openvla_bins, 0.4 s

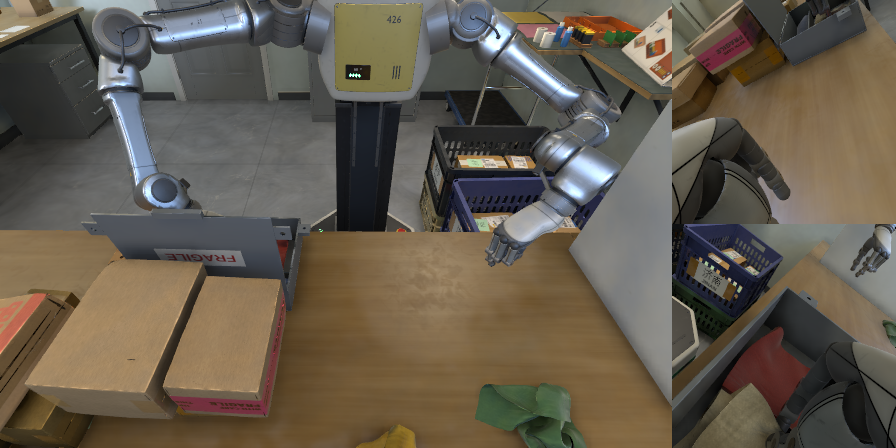R -259 73 870, 1 72 69, 100 2 -4, 0, tips 17 43 134, 18 60 135, 7 48 69, -11 46 62. L 363 74 758, 1 72 69, 91 -29 29, 16, tips 15 -28 134, 16 -74 135, 7 -47 80, -11 -44 71. Base. Camera 682, -1 -72 -69

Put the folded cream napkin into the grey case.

136 128 127 128 128 128 19 127 116 130 126 139 130 128 127 135 128 127 133 128 128 128 128 128 128 40 128 128 128 128 128 128 128 128 128 128 128 128 128 128 128
